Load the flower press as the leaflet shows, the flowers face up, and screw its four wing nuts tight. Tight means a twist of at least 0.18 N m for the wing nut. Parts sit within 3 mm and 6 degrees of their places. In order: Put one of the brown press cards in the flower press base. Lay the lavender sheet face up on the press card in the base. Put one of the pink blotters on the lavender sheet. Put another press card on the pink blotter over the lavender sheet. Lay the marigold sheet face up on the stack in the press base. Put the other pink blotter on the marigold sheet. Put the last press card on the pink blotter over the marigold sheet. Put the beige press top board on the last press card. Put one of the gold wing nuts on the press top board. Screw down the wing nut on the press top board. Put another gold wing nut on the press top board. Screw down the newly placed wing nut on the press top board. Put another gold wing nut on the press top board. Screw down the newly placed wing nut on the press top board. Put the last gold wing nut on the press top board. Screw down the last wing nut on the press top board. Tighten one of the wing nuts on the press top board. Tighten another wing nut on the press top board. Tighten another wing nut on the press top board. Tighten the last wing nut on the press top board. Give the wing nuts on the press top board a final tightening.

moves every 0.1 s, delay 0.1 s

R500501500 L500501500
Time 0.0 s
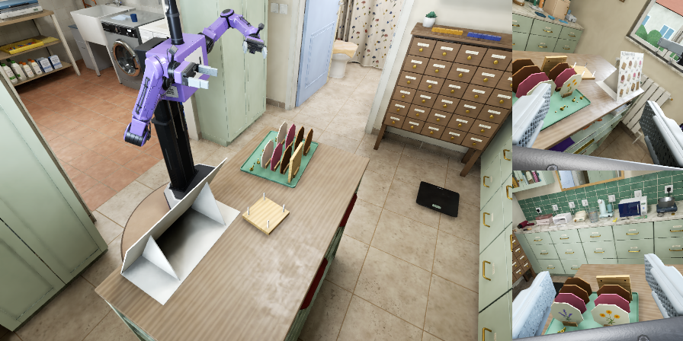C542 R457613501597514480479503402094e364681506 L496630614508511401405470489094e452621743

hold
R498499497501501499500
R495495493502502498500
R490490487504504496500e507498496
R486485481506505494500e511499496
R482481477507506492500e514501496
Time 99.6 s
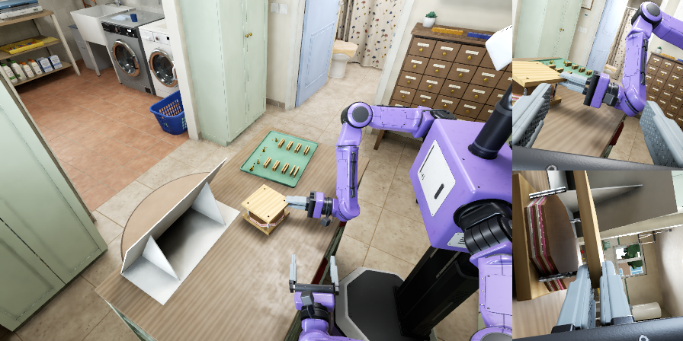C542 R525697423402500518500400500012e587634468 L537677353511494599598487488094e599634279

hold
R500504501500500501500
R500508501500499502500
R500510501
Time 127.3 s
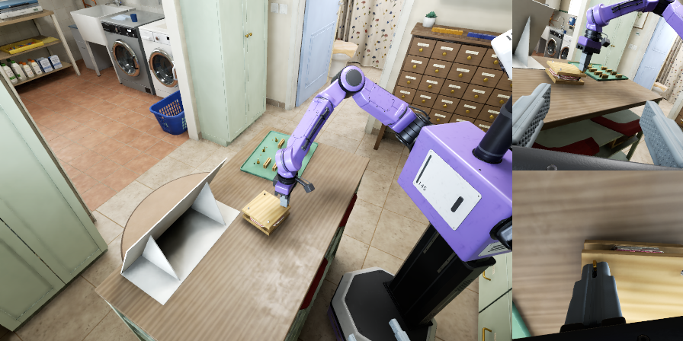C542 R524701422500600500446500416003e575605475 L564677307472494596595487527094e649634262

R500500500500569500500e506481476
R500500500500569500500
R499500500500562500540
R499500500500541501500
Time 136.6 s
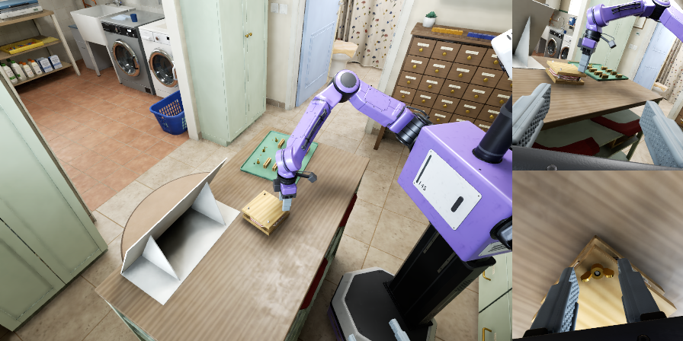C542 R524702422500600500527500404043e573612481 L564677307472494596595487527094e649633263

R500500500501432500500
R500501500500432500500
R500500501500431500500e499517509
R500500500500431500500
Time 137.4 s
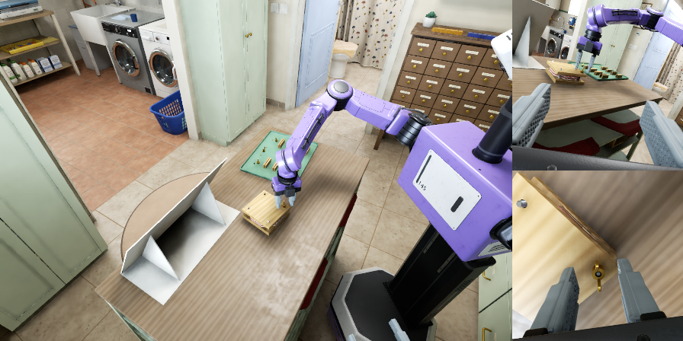C542 R524702422500600500593500536043e572624487 L564677307472494596595487527094e649633262

R500500500500431500500
R500500500500431500500
R500500501500431500500e500513504
R500500500500431501500
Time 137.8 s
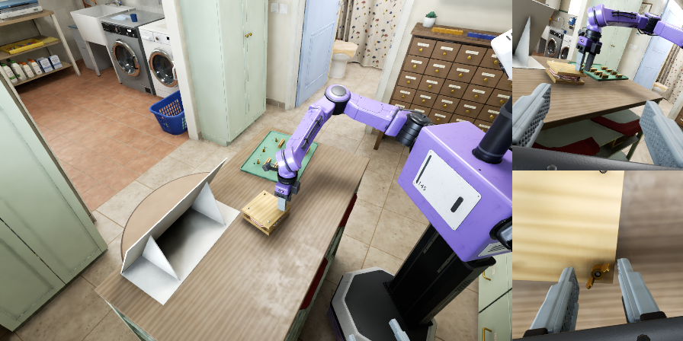C542 R524702422500600500526500597043e572630489 L564677307472494596595487527094e649634262

R500500500500431500500e501516505
R500500500500431500500
R500500500500431500500
R500500500500431500500e500513502
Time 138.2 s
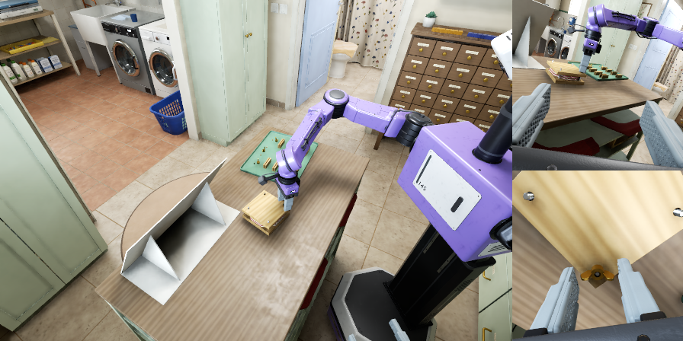C542 R524702422500600500454500589043e572634490 L564677307472494596595487527094e649634262

R500500500500431500500
R500500500500438500500
R500500500500459500500
R500500500500481500500
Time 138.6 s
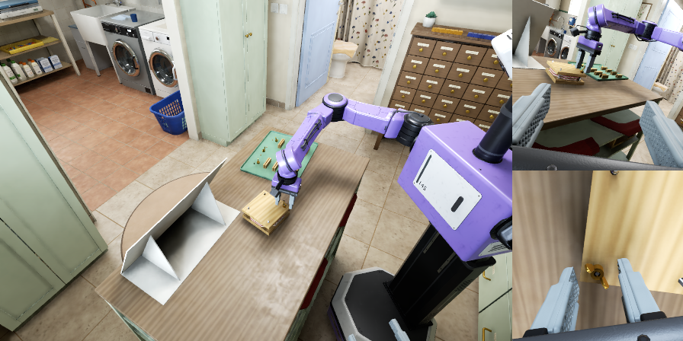C542 R524702422500600500402500520043e572638491 L564677307472494596595487527094e649633263

hold
hold
R501500500500500500460
R500500500500500500460
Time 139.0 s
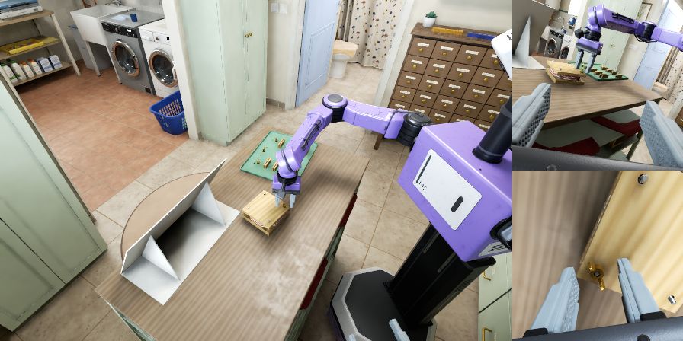C542 R524702422500600500401500510043e572638491 L564677307472494596595487527094e649633263

R500500500500500500469
hold
R500500500500501500500
R500500500500516500500
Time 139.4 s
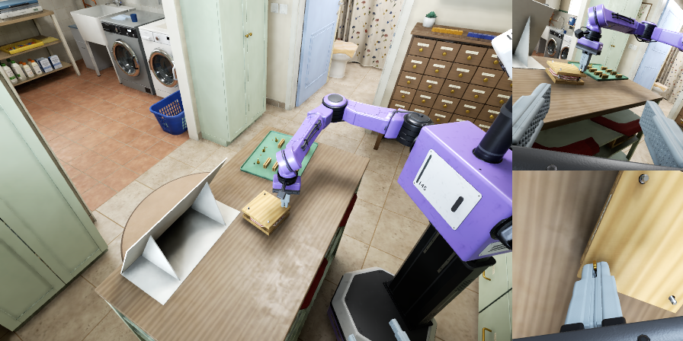C542 R524702422500600500401500510003e572638491 L564677307472494596595487527094e649633263

R500500500500537500500e501496501
R500500500500555500500
R500500500500562500500
R500500500500564500500e500490499
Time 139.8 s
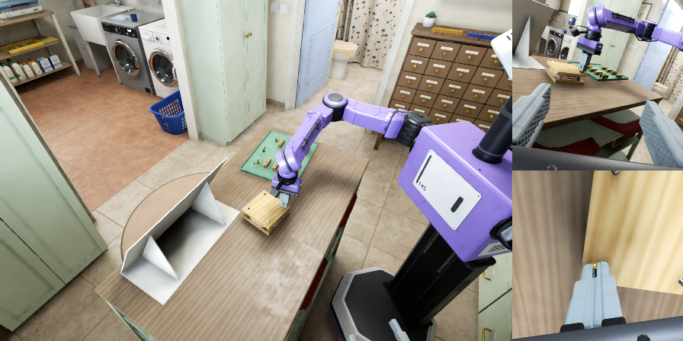C542 R524702422500600500410500544003e572637490 L564677307472494596595487527094e649634262

R500500500500565500500
R500500500500565500500
R500500500500565500500e500490498
R500500500500564500500
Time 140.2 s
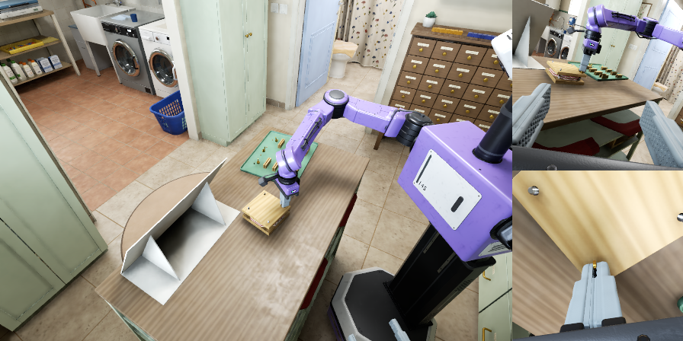C542 R524702422500600500476500597003e572632490 L564677307472494596595487527094e649633263

R500500500500564500500
R500500500500564500500
R500500500500565500500e500487496
R500500500500565500500
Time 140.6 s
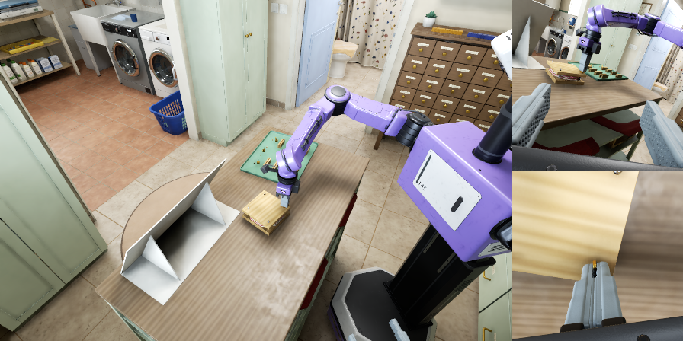C542 R524702422500600500551500586003e572627488 L564677307472494596595487527094e649634262

R500500500500565500500e500490496
R500500500500564500500
R500500500500564500500
R500500500500564500500e501484493
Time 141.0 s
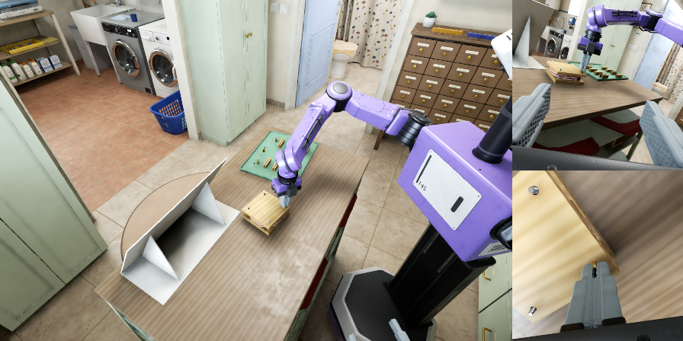C542 R524702422500600500597500525003e572623487 L564677307472494596595487527094e649634263

R500500500500564500500
R500500500500549500500
R500500500500528500500
hold
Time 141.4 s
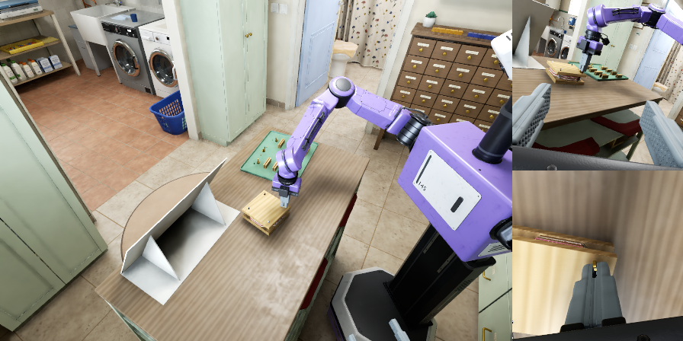C542 R524702422500600500592500461003e573619485 L564677307472494596595487527094e649634262

hold
hold
R508500501500500500500e502502506
R517500502
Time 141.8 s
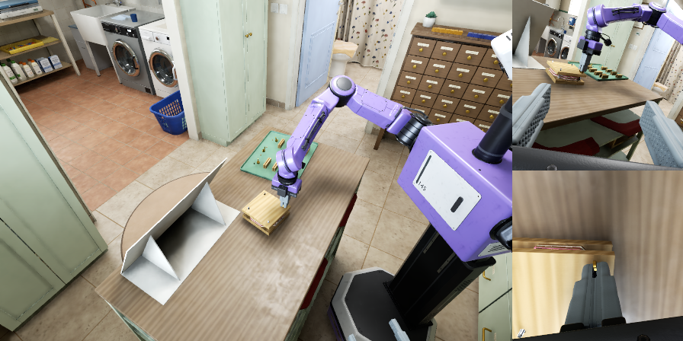C542 R524702422499600500589501454003e573618485 L564677307472494596595487527094e649634262

R524500502
R523500503500503500500
R516500502499520500500
R507500501499540500500e503490498
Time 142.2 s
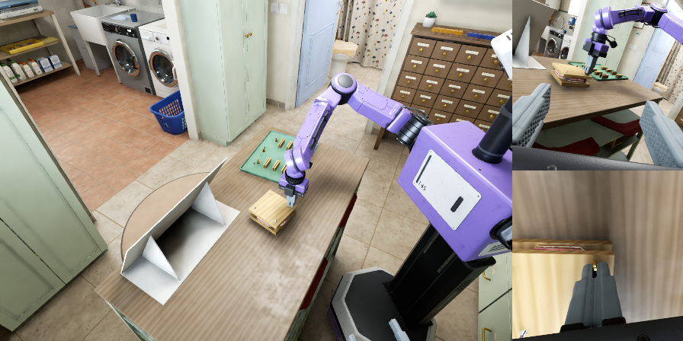C542 R532702423499600500586501448003e575616488 L564677307472494596595487527094e649633263

R502500500499555500500e502487493
R500500499499560499500
R500500499499560500500e502484490
R500500499500561500500
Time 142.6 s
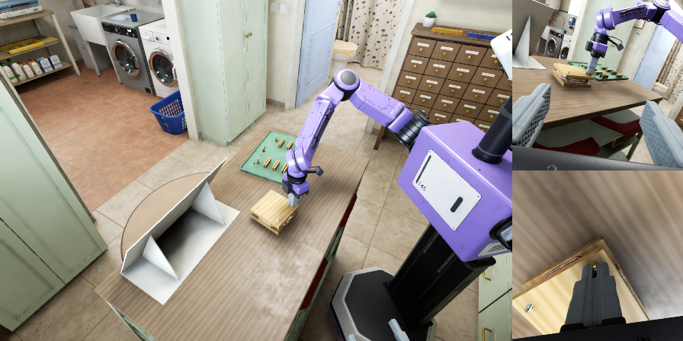C542 R532702423500600500534500406003e576611485 L564677307472494596595487527094e649634262

R500500500500560500500e502484488
R500500500500561500500
R500500500500560500500e504483486
R500500500500560500500
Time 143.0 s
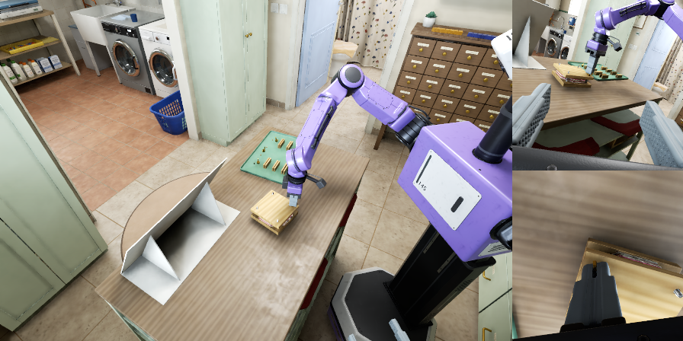C542 R532702423500600500462500408003e577605481 L564677307472494596595487527094e649634263

R500500500500560500500e504482482
R500500500500561500500
R500500500500561500500e505482480
R500500500500561500500
